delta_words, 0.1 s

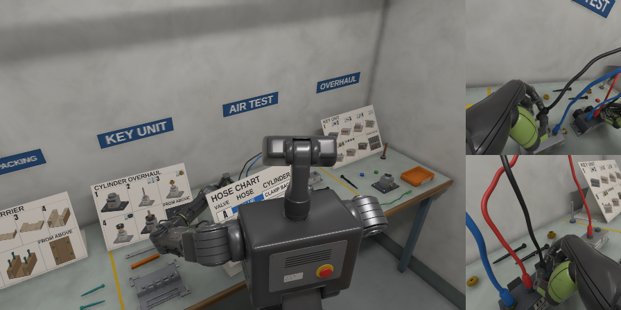R 213 993 1302, -60 63 50, 51 -18 84, 1, tips 21 35 106, 19 58 107, 6 45 63, -10 43 55, -22 42 50. L -22 914 1182, 72 60 35, 36 10 -93, 2, tips 17 -35 106, 19 -57 107, 7 -45 62, -10 -43 56, -22 -41 51. Base. Camera 1055, -2 52 85, 100 5 0

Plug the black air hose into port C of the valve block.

R right 3 down 12 near 4 tipnear 1 close 1t496520485i504481487m500500500r500500500l501500500 L right 0 tipaway 0 close 2t501491496i502509494m500500500r500500500l501500500 B500500500
